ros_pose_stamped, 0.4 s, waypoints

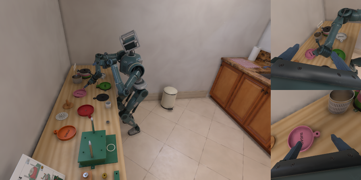R 547 -1 889, 58 -38 -72, -54 -84 1, 100. L 423 154 1172, 44 -76 -48, -88 -24 -42, 110. Base. Camera 649 1483 1769, -36 -76 -55, -92 39 7
right_pose: {position: {x: 0.5474, y: -0.0011, z: 0.8886}, orientation: {x: 0.890, y: -0.260, z: 0.359, w: 0.108}}
right_gripper: {position: 0.1001}
left_pose: {position: {x: 0.4234, y: 0.1544, z: 1.1716}, orientation: {x: 0.618, y: -0.599, z: 0.490, w: 0.139}}
left_gripper: {position: 0.1100}
base: {forward: 0.0000, left: 0.0000, turn_left: 0.000}

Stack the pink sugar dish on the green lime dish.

right_pose: {position: {x: 0.5579, y: -0.0082, z: 0.8753}, orientation: {x: 0.890, y: -0.259, z: 0.360, w: 0.108}}
right_gripper: {position: 0.0601}
left_pose: {position: {x: 0.4234, y: 0.1543, z: 1.1716}, orientation: {x: 0.618, y: -0.599, z: 0.490, w: 0.139}}
